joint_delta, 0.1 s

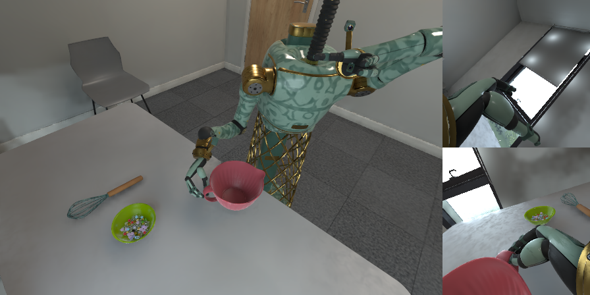R joints -13 4 -133 125 42 64 -130, 362 -351 828, 73 46 -50, 45 -88 -16, 2, tips 13 32 105, 18 47 106, 3 47 105. L joints 143 19 82 130 27 75 23, 349 -87 1241, 39 -91 14, -90 -41 -17, 81, tips 13 10 103, 18 -89 104, 3 -89 105. Torso joints 631. Camera 741 -319 1385, -73 3 -69, 2 100 3

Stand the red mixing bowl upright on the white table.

R512459491528427496534498t500506498i500496499m500496500
